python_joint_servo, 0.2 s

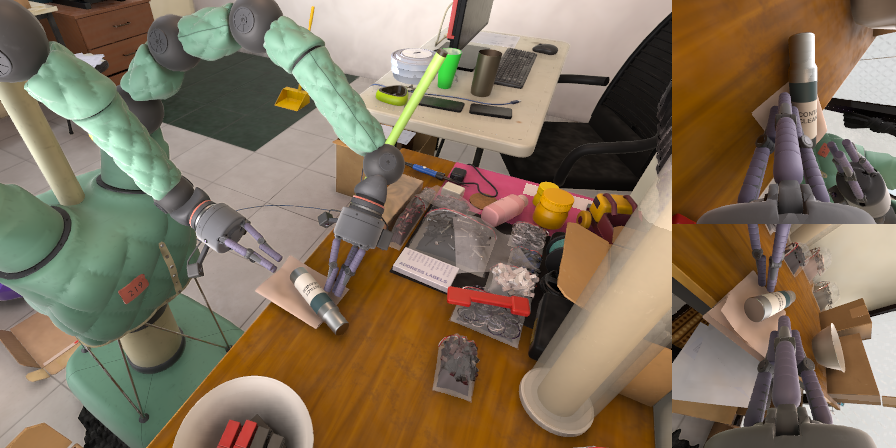R joints -44 24 50 106 49 -77 -111, 489 70 60, 97 -1 -25, 25 0 97, 14. L joints 10 34 24 71 30 58 -23, 603 108 23, 1 -72 -70, 8 -69 72, 12. Torso joints 42. Camera 846 -292 582, -39 65 -65, 85 52 0
right.servo_j([-0.759, 0.420, 0.873, 1.850, 0.853, -1.336, -1.933])
right.gripper.move(0.014)
left.servo_j([0.169, 0.599, 0.427, 1.237, 0.532, 1.013, -0.402])
left.gripper.move(0.012)
torso.move(0.042)

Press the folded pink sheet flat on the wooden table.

right.servo_j([-0.863, 0.531, 0.876, 1.735, 0.935, -1.394, -1.931])
left.servo_j([0.168, 0.600, 0.427, 1.236, 0.531, 1.012, -0.401])
